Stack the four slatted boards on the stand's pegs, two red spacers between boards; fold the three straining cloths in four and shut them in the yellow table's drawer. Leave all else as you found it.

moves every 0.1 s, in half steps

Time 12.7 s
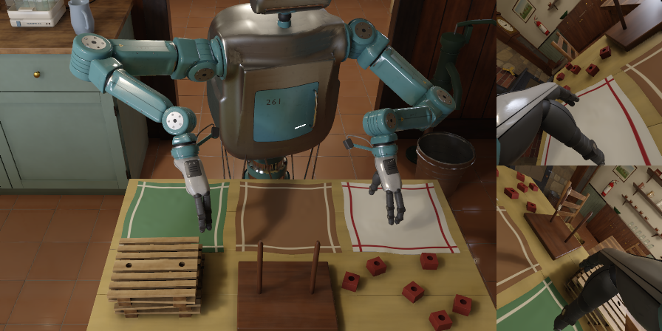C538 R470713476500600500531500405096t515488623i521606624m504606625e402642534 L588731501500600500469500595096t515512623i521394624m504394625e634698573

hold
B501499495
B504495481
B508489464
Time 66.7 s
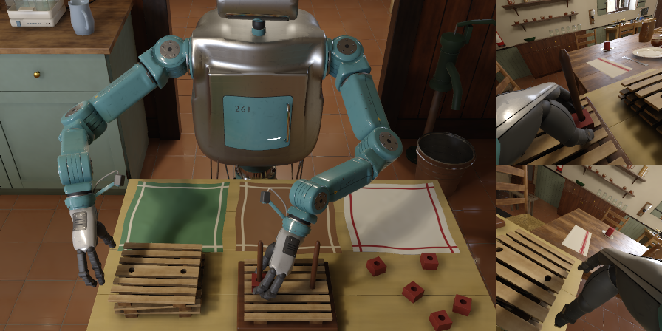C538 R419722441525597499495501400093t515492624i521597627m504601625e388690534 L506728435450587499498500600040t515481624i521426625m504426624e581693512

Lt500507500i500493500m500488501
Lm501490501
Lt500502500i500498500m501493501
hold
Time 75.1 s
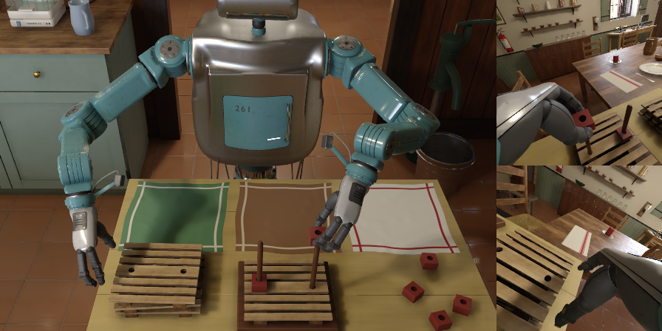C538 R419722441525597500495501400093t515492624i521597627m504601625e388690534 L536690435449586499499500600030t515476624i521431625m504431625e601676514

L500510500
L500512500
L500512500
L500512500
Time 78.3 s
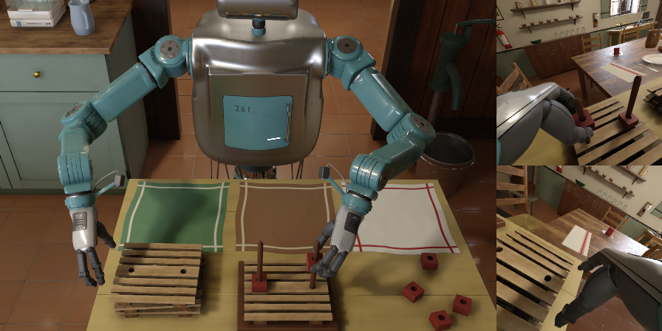C538 R419722441525597500495501400093t515492624i521597627m504601625e388690534 L537710435449586499499500600030t515476624i521431625m504431625e602686518

L500512500
L500510500
L500510500
L500512500
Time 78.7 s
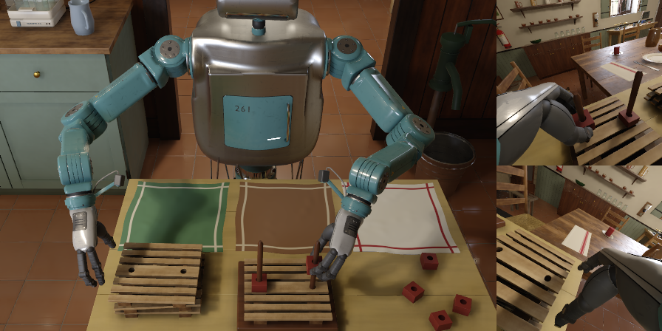C538 R419722441525597500495501400093t515492624i521597627m504601625e388690534 L537713435449586499499500600030t515476624i521431625m504431625e602687518

L500512500
L500512500
L500512500
L500512500
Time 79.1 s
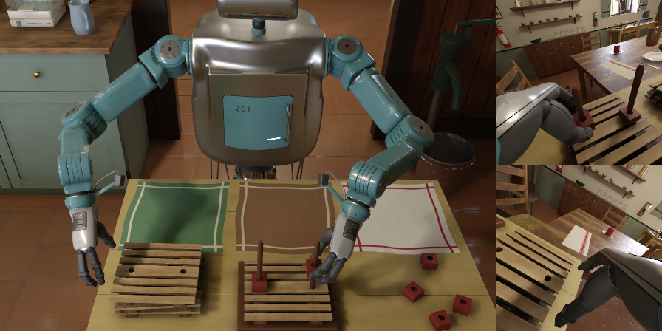C538 R419722441525597500495501400093t515492624i521597627m504601625e388690534 L537716435449586499499500600030t515476624i521431625m504431625e602689519

L500510500
L500510500
L500512500
L500512500
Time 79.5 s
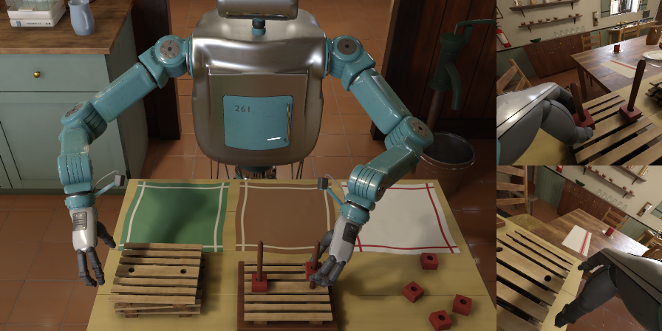C538 R419722441525597500495501400093t515492624i521597627m504601625e388690534 L537718435449586499499500600030t515476624i521431625m504431625e601690519

L500510500
L500510500
L500512500
L500512500
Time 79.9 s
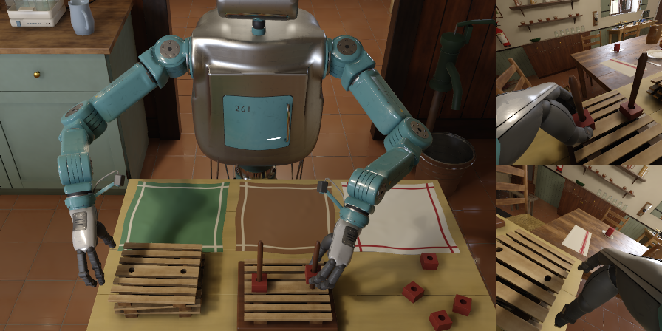C538 R419722441525597500495501400093t515492624i521597627m504601625e388690534 L537720435449586499499500600030t515476624i521431625m504431625e601691519

L500512500
L500512500
L500512500
L500510500
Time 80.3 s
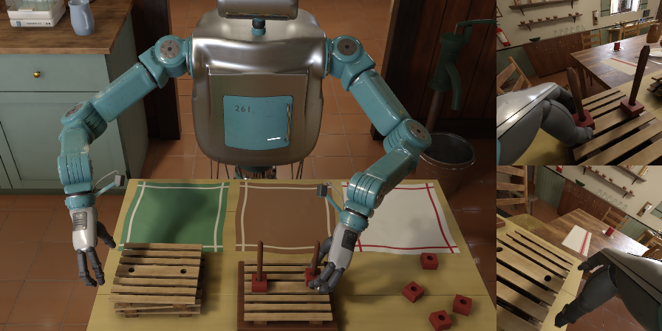C538 R419722441525597500495501400093t515492624i521597627m504601625e388690534 L537723435449586499499500600030t515476624i521431625m504431625e601692520

L500510500
L500512500
L500512500
L500512500
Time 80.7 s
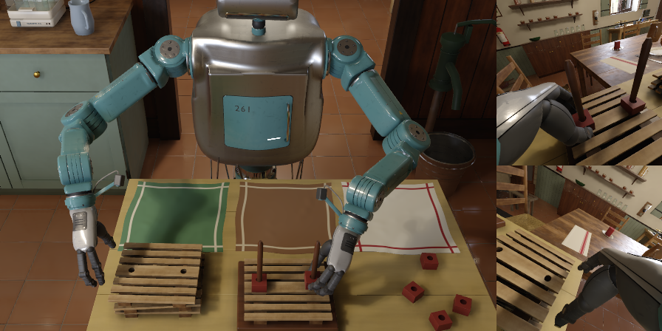C538 R419722441525597500495501400093t515492624i521597627m504601625e388690534 L537726435449586499499500600030t515476624i521431625m504431625e601693520

L500512500
L500512500
L500510500
L500508500
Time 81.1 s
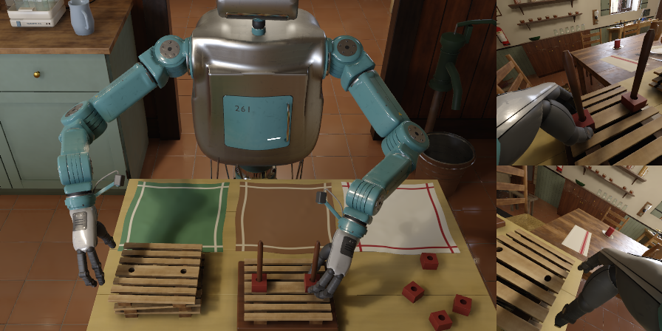C538 R419722441525597500495501400093t515492624i521597627m504601625e388690534 L537728435449586499499500600030t515476624i521431625m504431625e600694521

hold
L500504500
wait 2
Lt500494499i500504499m500502500
Lt500499500i500501500m500501500
Lt500501500i500499500m500499500
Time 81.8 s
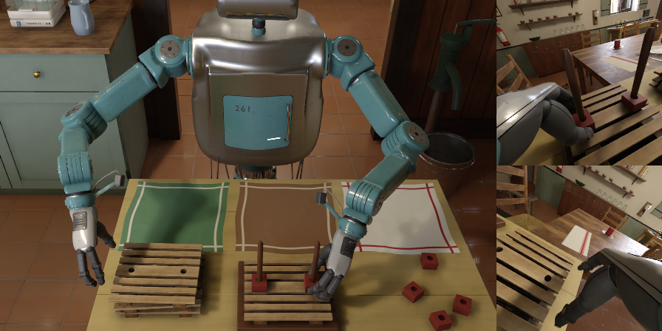C538 R419722441525597499495501400093t515492624i521597627m504601625e388690534 L537728434449586499499500600031t515477624i521431625m504431625e600694521

Lt500501500i500498500m500498500
Lt500502500i500498500m500497500
Lt500502500i500497500m500496500
Lt500507500i500493500m500491501
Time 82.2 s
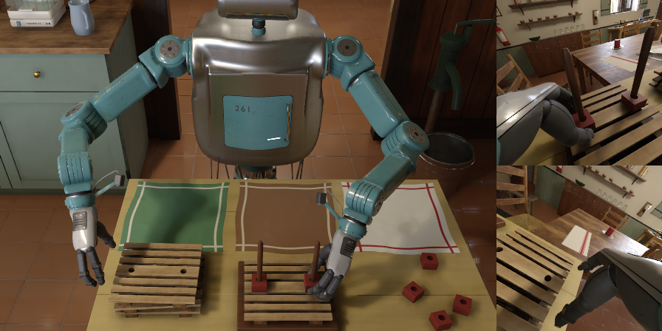C538 R419722441525597499495501400093t515492624i521597627m504601625e388690534 L537729435449586499499500600034t515479624i521429625m504431624e600694521

Lt500508500i500491500m500487501
Lm500485502
Lm500487502
Lm500490502
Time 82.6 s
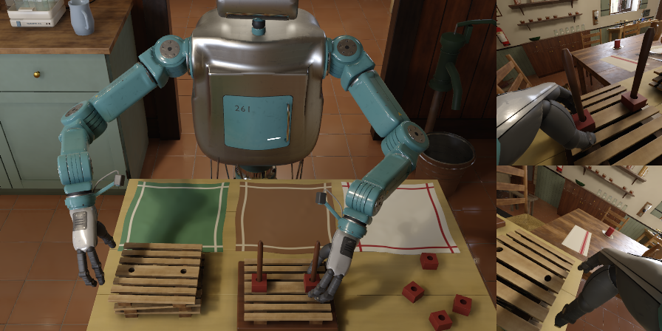C538 R419722441525597499495501400093t515492624i521597627m504601625e388690534 L537728435449586499499500600051t515486624i521421625m504420624e600694521

hold
L500504500
Lm499497501
hold
L500504500503500499500m499499501
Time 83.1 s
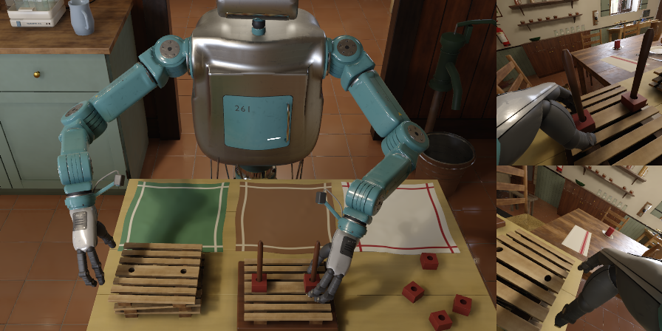C538 R419722441525597499495501400093t515492624i521597627m504601625e388690534 L537728435449586499498500600054t515487624i521420625m505416625e600694521

hold
Lm499500501
Lm499501500
L500500500m499502500
L502486501
L502462501m499503500
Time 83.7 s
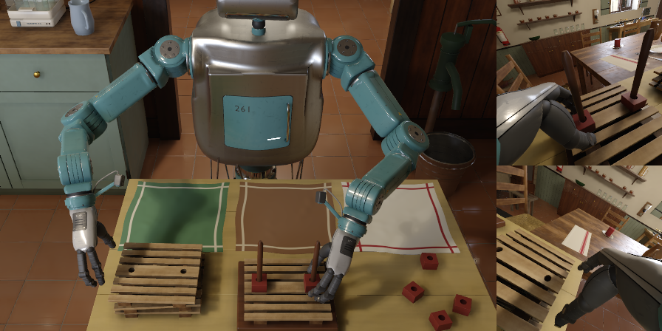C538 R419722441525597500495501400093t515492624i521597627m504601625e388690534 L537727435450587500498499600054t515487624i521420625m504417626e601694520

R500500500499500502500 L503436499
L502420501t500501500i500498500m501501500
L502408501
L503406503t500503500i500496500m501497500
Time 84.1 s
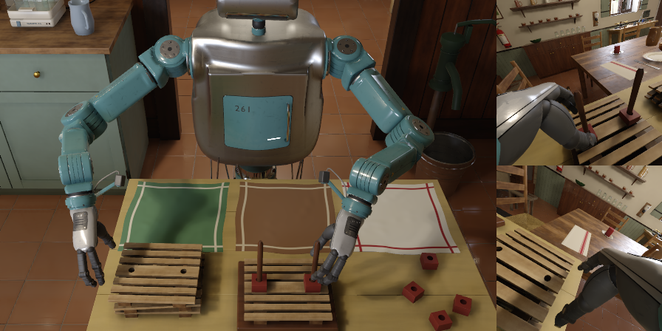C538 R419722441524597499495501400093t515492624i521597627m504601625e388690534 L537711435450586500498499600054t515488624i521419625m504419626e602687518

L502410505
L500420506t500503500i500497500m500497500
L495438507t500504500i500497500m500496500e502464490
L486456507500500496500m500497500e495470487
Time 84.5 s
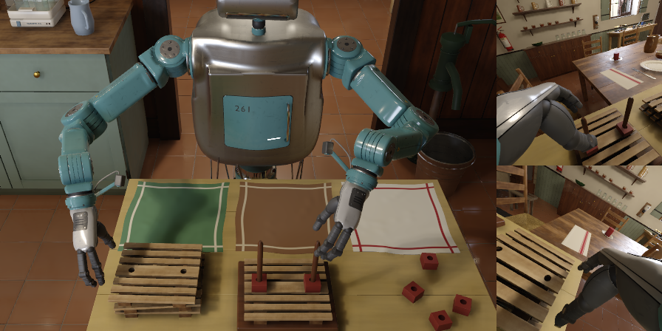C538 R419722441524597499495501400093t515492624i521597627m504601625e388690534 L537694436450586500498499600061t515491624i521415625m504415626e602679515

L464468504501498487500t500507500i500493500m500493500e472472478
L436476504501498481500t500503500i500497500m500498500
L412480503502498475500t500507500i500493500m500494500
R499502502 L402484503501496472500t500503500i500498500m500498500
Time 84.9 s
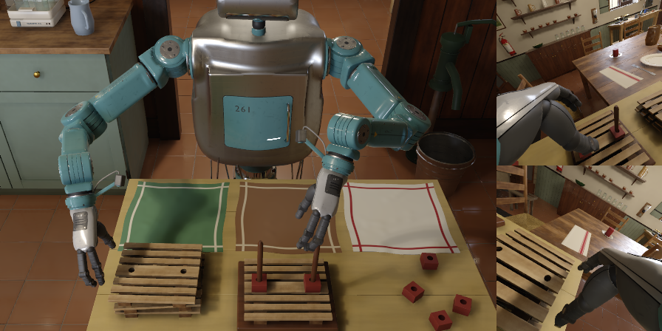C538 R419722441524597499495501400093t515492624i521597627m504601625e388690534 L525688437462592500497499600072t515496624i521409625m504410626e591672509

L394488504500496474500t500508500i500493500m500492500
L396492505499498480500t500503500i500498500m500497500
L404498506500500489500t500507500i500493500m500493500
L411506506500500496500t500505500i500494500m500494500e422484494
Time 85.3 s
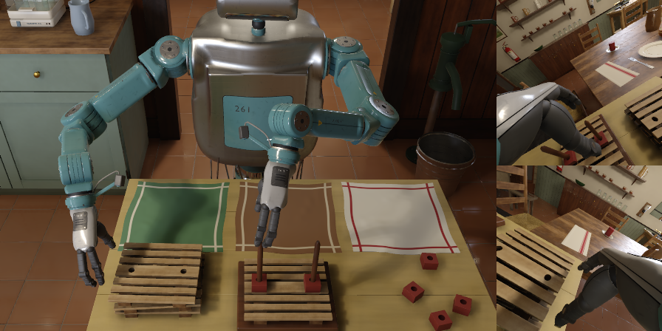C538 R419722441524597499495501400093t515492624i521597627m504601625e388690534 L506686438475597500495499600083t515502624i521404625m504404626e570665503

L412518509e427492498
R500502500 L411528511e430496501
L417538511e440494503
L433544509e453490504
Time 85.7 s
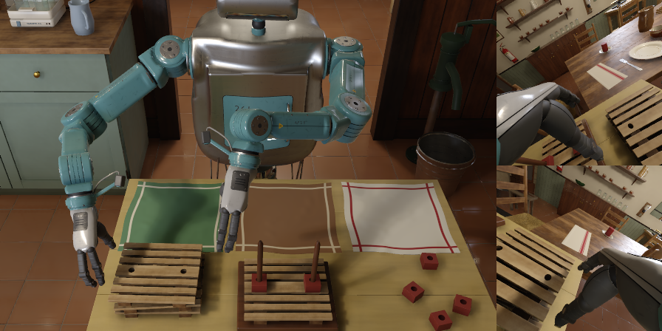C538 R419722441524597499495501400093t515492624i521597627m504601625e388690534 L485692440477597500495499600094t515507624i521398625m504398626e555663504

L459548505e473494502
L478554502e488504502
L487564501e496510500
L491572501e497514501
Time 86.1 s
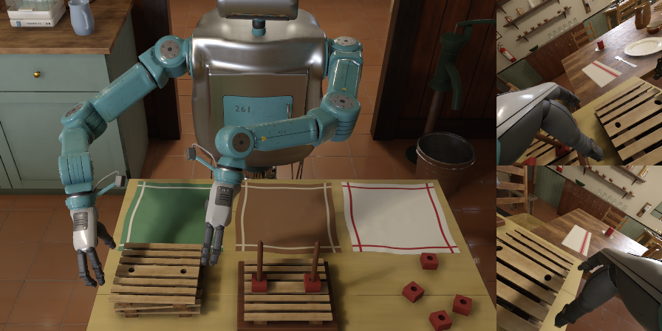C538 R419722441524597499495501400093t515492624i521597627m504601625e388690534 L478702441476597499495499600094t515507624i521398625m504398626e551664504

L496582500e497528501
L497582501
L500564500
R500500500 L500540500
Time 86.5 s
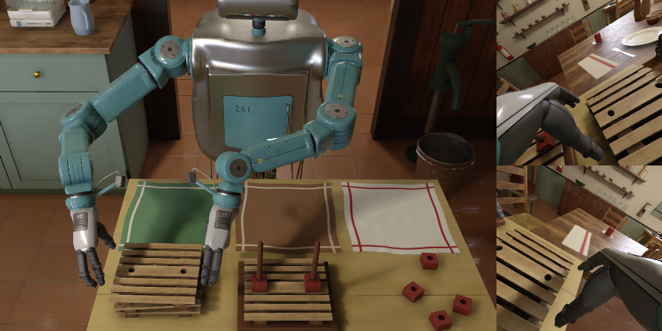C538 R419722441524597499495501400093t515492624i521597627m504601625e388690534 L477721441476597500495499600094t515507624i521398625m504398626e550670505

L499520502
hold
L500500500
hold
R500502500 L501500498
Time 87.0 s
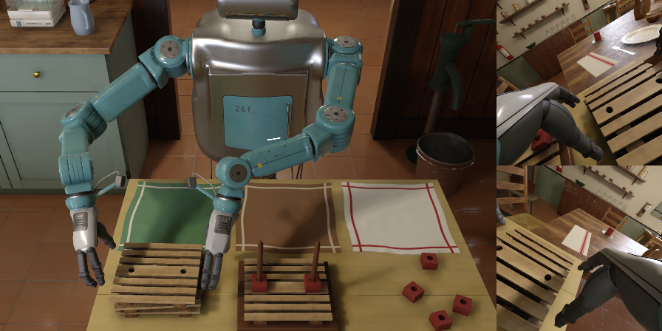C538 R419722441524597499495501400093t515492624i521597627m504601625e388690534 L477723441476597499495499600094t515507624i521398625m504398626e550672505

R499508502500502500500 L501506498
R501514503 L498510499
R503518503500502500500 L494516500
R506520502 L492518499500502500500
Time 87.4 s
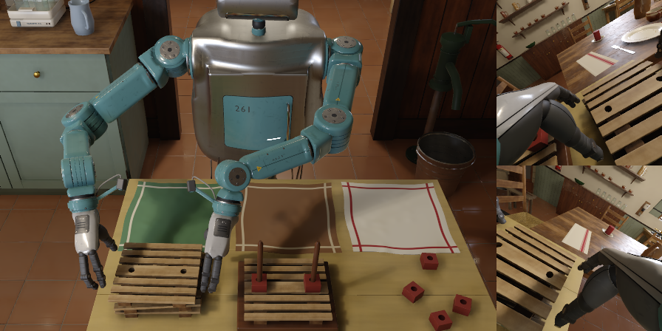C538 R419725442524597499493501400093t515492624i521597627m504601625e388691535 L476726441476597500495499600094t515507624i521398625m504398626e549673505

R507520503 L489518500
R508518501 L489516500
R509512499 L491512501
R507506499 L494506500
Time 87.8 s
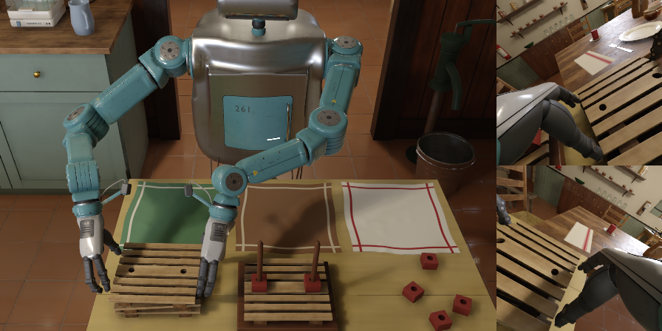C538 R421729442524597499493501400093t515492624i521597627m504601625e389693535 L475729441476597500496499600094t515507624i521398625m504398626e546675506

L496502498
hold
hold
Rt500501500
R504500500 L496500500
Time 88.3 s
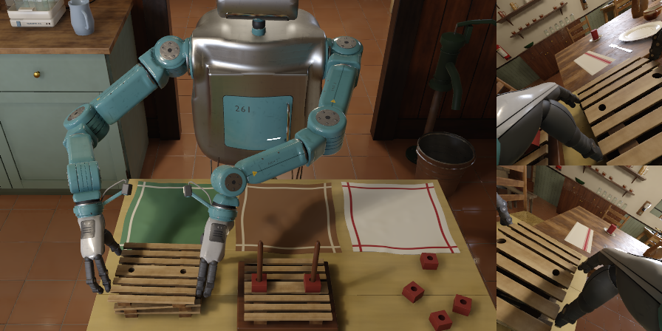C538 R421729442524597499493501400092t515492624i521597627m504601625e389693535 L474729441476597500496499600094t514507624i521398625m504398626e546675507

R509500499 L491500501t501501500i500501500
R511500500i501505498 L488500502
R511500500 L487500501t503500500
R511502500i502506498 Li502500500
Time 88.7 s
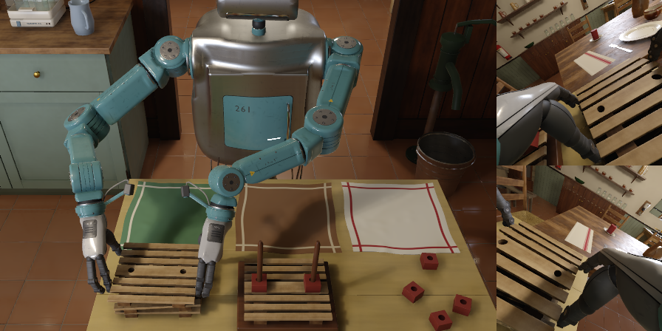C538 R422729442523597499493501400092t512493624i519598627m504601625e389693535 L473729440477597500495499600095t511508624i519399625m504398626e544675507

R512502498t504500500i502507497 L488500504t505500500
R513500499i503507497 L486500503t506499501
R513500499t506499501i504507497 Lt507499501i504500501
Rt507499501i504507497 L485500505t508499501
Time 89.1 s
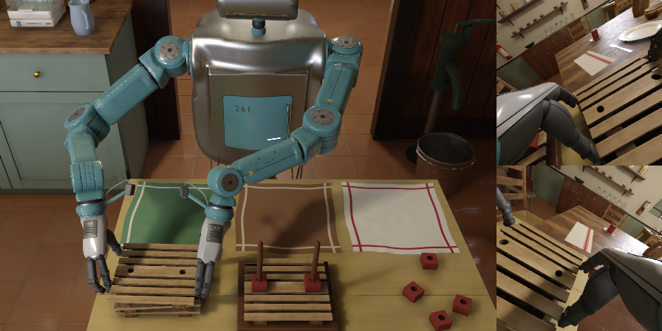C538 R422729442523597499492501400092t511493624i519599626m504601625e389693535 L473729440477597500495499600095t511508624i519399625m504398626e543675507

R515500500t508499501i505507496 Lt509499501
Rt509499500i505509495 Lt510499501i505500501
Rt510498500i506508495
Rt511497500 Lt506496502i503501501
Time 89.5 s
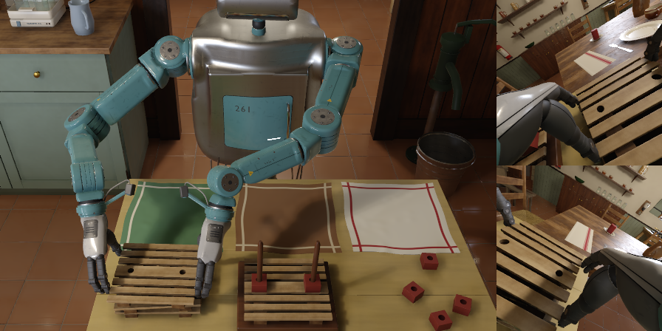C538 R422729442523597499492501400094t511494624i519605622m504601625e389693535 L473729440477597499495499600094t511508624i519399626m504398626e543675507

Rt512497500i506504500 Lt504492502i502504501m500502500
Rt512497500i506502501 Lt504486503i502508502m500504500
R516498498t513497500i506500502 L485498505t505488503
R516494498i506498501 L484494507t506493502i503507502m500502500
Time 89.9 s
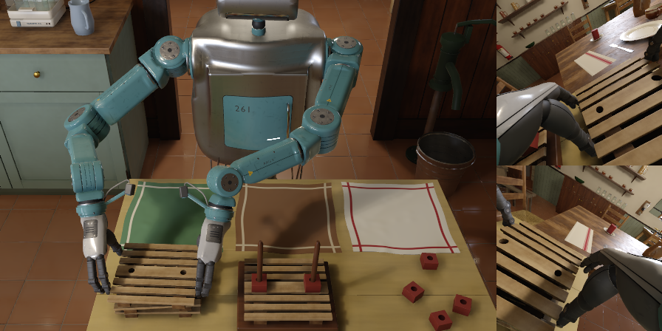C538 R422729442523597499492501400096t514493624i521605624m504601625e389693535 L473729440477597499495499600082t508498626i518400626m504402626e542675507

R515486500t512497499i506498501 L484486507t506499501i503505501
R515478500i505498501 L484478507t507503500i503503501m500499500
R515472500 L484470508t508504500i504502501m500498500
R515468500i504498501 L484466508t508504500i504501501
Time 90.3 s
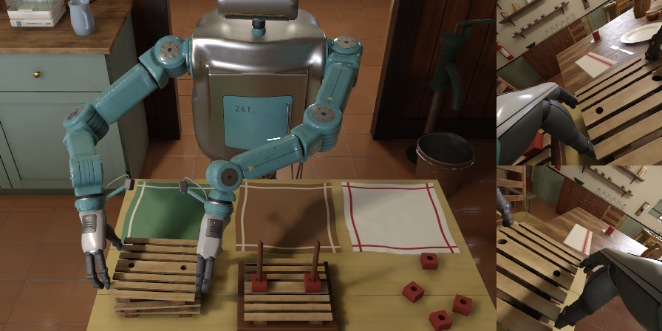C538 R422724442523597499492500400096t515490624i522603625m504601625e389692534 L473724440477597499494499600085t507500625i517400626m504401626e543673507

R517466501t511500500 L484462507t508505500
R518464499i504499501 L484462507i504500500
R518462499t511502501 L486462507t508502500i504501500
R520462499i504499501 L489462506t508499501i504502501m500501500
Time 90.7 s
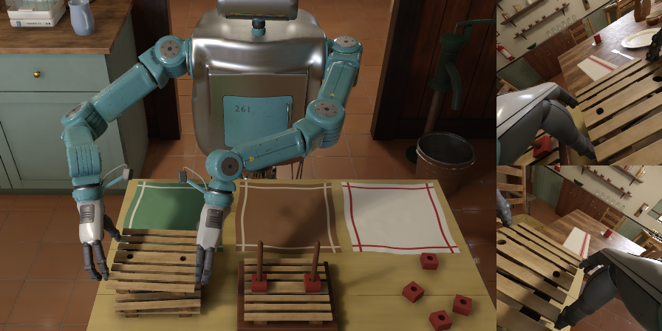C538 R423716442523597499492500400096t515490624i522601626m504601625e389689533 L473716440477597499494499600086t507502625i517402626m504400626e544670506

R520464499t511503501 L489460506t508497502i504502501
R520464498 L489462506t508499501i504501500
R520464498t511503501 L489462506t508500501i504501500
R522464498 L491462507499502502500t508499501i504502501
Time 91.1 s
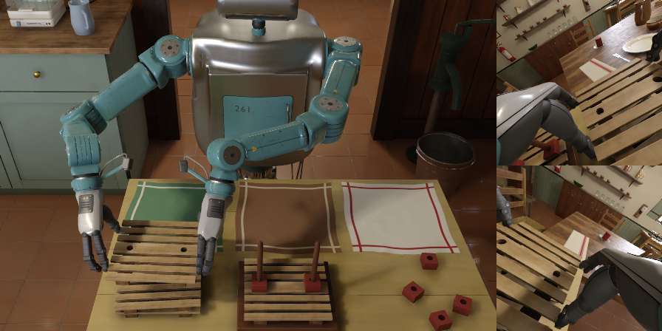C538 R424709441523597499492501400096t515491624i522602626m504601625e389687531 L474709440477597499494499600085t507502625i517403626m504401626e545666506

R522466498t511503501 L491464507
R522468498t511504501 L491466505
R525468497 L493468506
R527468498i503498500 L496468505t508500501
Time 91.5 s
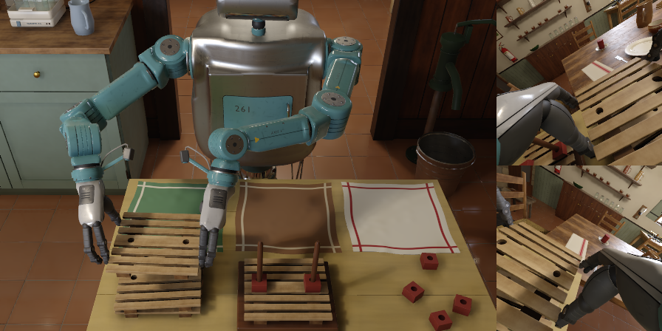C538 R426702441523597499492500400095t514492624i522602625m504601625e390684528 L476702439477597499494499600084t507500625i517401626m504401626e546663505

R529468497499496497500 L498466504t508501501i504501501
R532468496t512503501 L502466505m500499500
R535468495i504497501 L506470507500502504500t508500501i504502501
R538468496t512504501 L510470506t508499501m501500500
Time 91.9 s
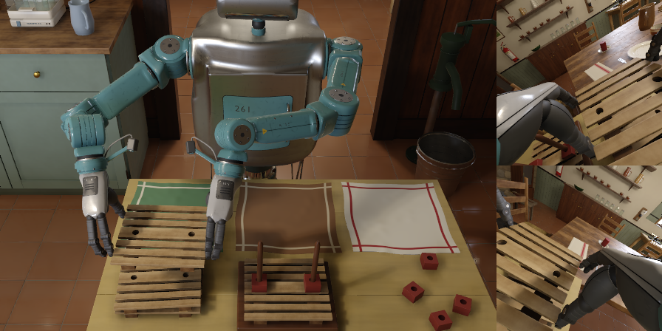C538 R429695440523597499493500400096t515491624i521602625m504601625e393682525 L480696439477597499493499600085t507501625i517401626m504401626e550660505

R538470496501498498500 L513470505t508498501i504503501m500501500
R538472498t512505501i503497501 L516470502t508498501
R538478498 L518474503
R540480497i503496501 L523478503t508501501i504502501
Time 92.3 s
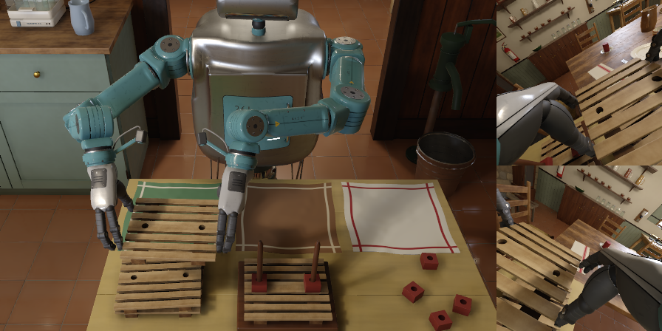C538 R435690440523597499494500400095t516492624i522602625m504601625e396680521 L486690439476597499493499600083t508499625i517400626m504401626e556658504

R538484496 L523482503500502500500t507503500i504501500m500499499
R536490497i502497501 L523486503t507504500
R534494497t509504501 L523492503499502502500m500499500
R536496497 L525496502t506503500i503499500m500499500
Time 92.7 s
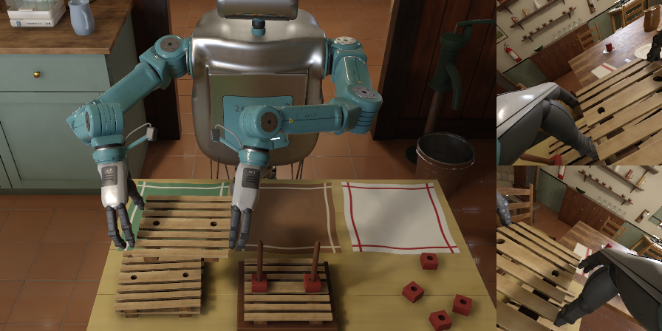C538 R441688439524597499495500400094t517492624i523600626m504601625e399679518 L493688438476597499493500600086t510502625i518403627m504400625e562657503

R536496496t508505501i500498500 L526498500t505503500
R536496497i500499500 L526496500t505501500
R536498496501498498500t507504501 L528496501t505500500i503499500
R537500494i500501500 L532496502500500500500i503500500
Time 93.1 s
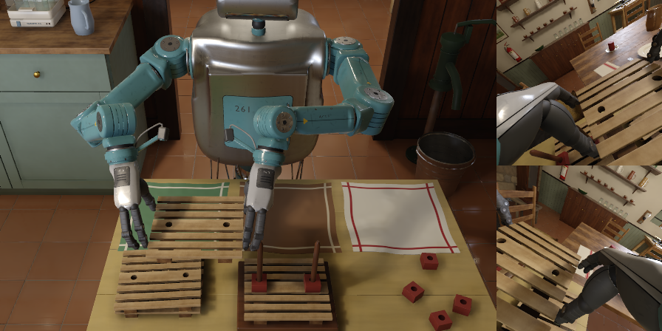C538 R448688438524597500496501400092t518494625i523599626m504601625e402679516 L500688438476597499493500600086t512502625i519401626m504400625e569658503

R536498496t506503500i499501500 L534498501
R536498497t505502500 L534498501t503503500i502500500
R536498497i499501500 L535498499
R536498497t503500500 L536498497t503506499i500497499m500499500
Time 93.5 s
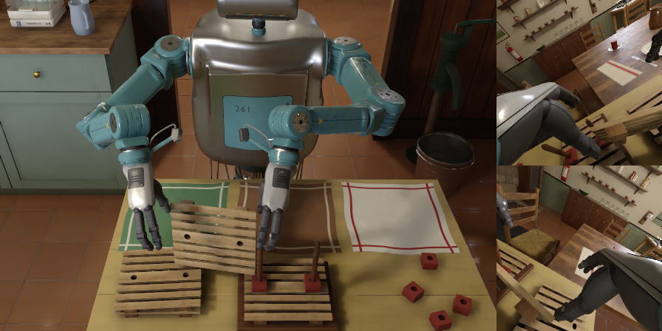C538 R454688437524597500496501400090t520496625i522601626m504601625e407678513 L507687438476597499493500600089t513504625i521401626m504400625e575659504

R536498497t501499500 L538498496
R488502502500500500500t495497500 L491500501t501503499
R473502502t494497500
Rt495498500
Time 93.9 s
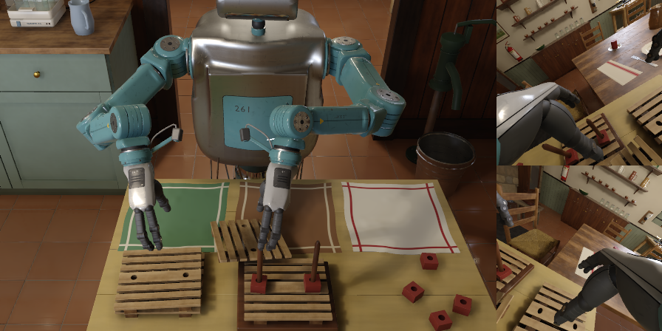C538 R454688437525597500496501400093t517493625i522601626m504601625e407679513 L507687438476597499493500600094t515508624i521399625m504399625e576659504

hold
hold
hold
R500498500 L497498501
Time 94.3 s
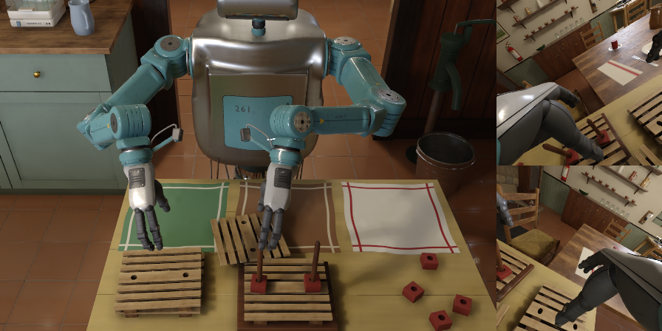C538 R455688437524597500496501400093t516493625i522601626m504601625e407679513 L508687438476597499493500600094t515508624i521399625m504399625e576659504

R502486501e508494501 L499488502e493506501
R501468503t500499500e516484504 L499468502498500499500e484508507
R498454504e520472504 L499454502e476498510
R499450502e522468505 L499450502e474490511
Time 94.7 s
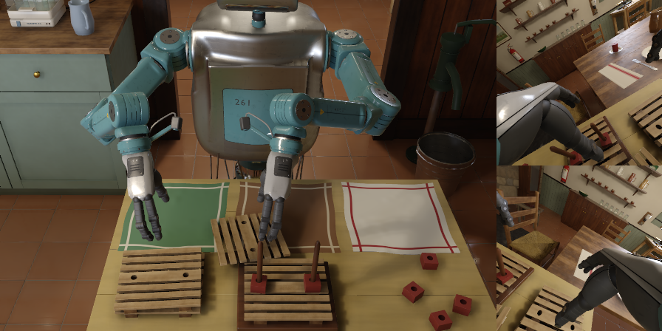C538 R455681438525597500496501400094t515492624i522601626m504601625e410675513 L507681438476597498493500600094t515508624i521399625m504399625e573659505

R500456500e520466504 L500456500e476486512
R500464500499500502500e517468507 L500464500500500500500e480482511
R500466500e514468508 L500466500e482480512
R501466498e517468507 L500466500e479480513
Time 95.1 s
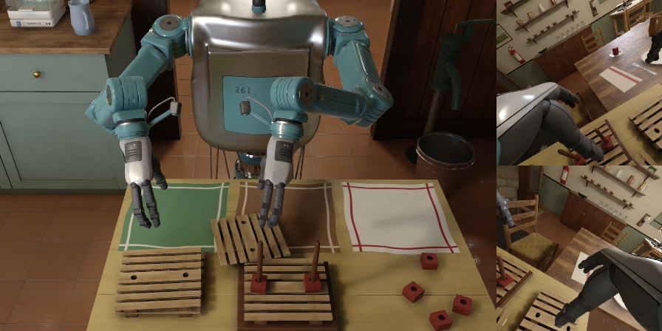C538 R455672438524597499496500400094t515492624i522601626m504601625e414667514 L507672438476597498493500600094t515508624i521399625m504399625e568655508

R501468498e517468507 L501470498e477482514
R501478498e518474509 L499480497e477486514
R499494497e515492506 L499494497500500500500e479502509
Le488508504
